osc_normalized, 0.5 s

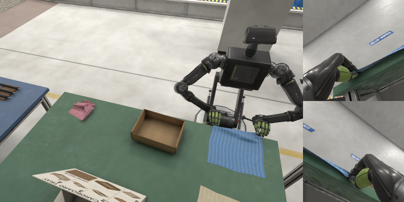R 484 -127 5, 99 10 -2, 2 0 100, 0, tips 12 34 123, 20 40 122, 4 46 124, -12 42 119, -28 49 109. L 486 118 2, 99 -15 -3, -4 0 -100, 0, tips 16 -43 125, 22 -55 127, 4 -50 125, -13 -47 122, -28 -49 109. Base. Camera 1297 -306 1014, -65 -21 -73, -29 96 -2

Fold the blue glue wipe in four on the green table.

[-0.019, 0.002, 0.013, 0.000, 0.000, 0.000, 1.00, 0.004, 0.008, -0.004, 0.000, 0.000, 0.000, 0.000, 0.000, 0.000, 0.000, 0.000, 0.000, 0.000, 0.000, 0.000, -0.016, 0.003, 0.012, 0.000, 0.000, 0.000, 0.99, 0.000, 0.000, 0.000, 0.000, 0.000, 0.000, 0.000, 0.000, 0.000, 0.000, 0.000, 0.000, 0.000, 0.000, 0.000, 0.000, 0.000, 0.000]
